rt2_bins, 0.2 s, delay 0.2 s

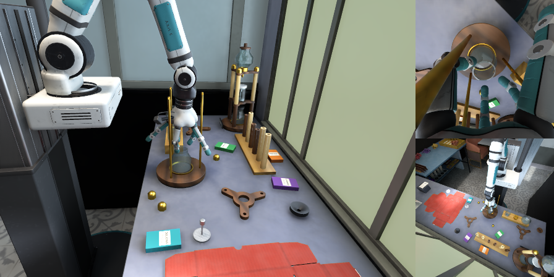R 376 12 129, -6 7 -100, 42 91 4, 60, tips 0 -38 147, 111 -36 131, 22 31 147, -22 31 147, -111 -36 131. Base. Camera 298 -767 531, 20 88 -43, 98 -20 4

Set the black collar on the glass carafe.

0 128 128 145 128 128 128 138 128 126 128 128 128 128 129 130 128 127 130 128 128 128 128 128 128 128
